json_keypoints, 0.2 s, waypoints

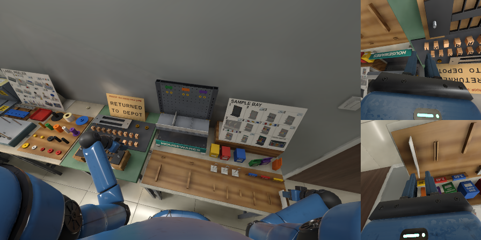R 298 -560 92, 26 -1 -97, 12 99 2, 24. L 451 359 216, 35 -23 -91, 53 85 -1, 24. Base. Camera 105 6 925, 62 5 -78, 8 -100 0
{"right": {"points": [267.1, -559.4, 208.1, 295.6, -582.2, 91.7, 300.8, -538.7, 92.7]}, "left": {"points": [408.4, 386.5, 325.3, 462.4, 377.6, 216.3, 439.1, 340.4, 216.6]}, "base": [0.0, 0.0, 0.000]}

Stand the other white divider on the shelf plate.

{"right": {"points": [255.2, -564.1, 208.0, 283.1, -588.1, 91.7, 288.4, -544.6, 92.3]}, "left": {"points": [408.8, 386.5, 325.1, 462.7, 377.6, 216.0, 439.5, 340.4, 216.4]}, "base": [0.0, 0.1, 0.000]}
